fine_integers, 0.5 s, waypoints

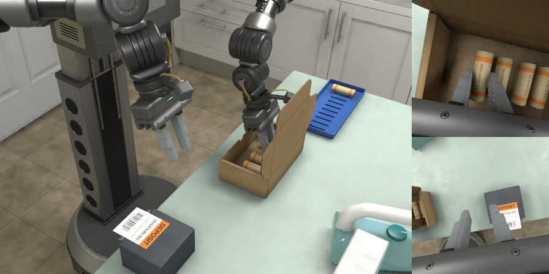R 569 -365 274, 34 2 -94, 7 -100 0, 30. L 572 2 42, 34 2 -94, 7 -100 0, 24. Base. Camera 1031 -893 863, -47 62 -62, 80 60 0
56904,-36457,27426,-30835,-1040,-5442,3029,57241,179,4187,-30804,-1047,-5352,2434,0,0,0

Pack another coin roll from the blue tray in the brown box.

56834,-36492,27450,-30831,-1040,-5450,3029,57167,-119,2719,-30802,-1040,-5359,3934,-14,0,1
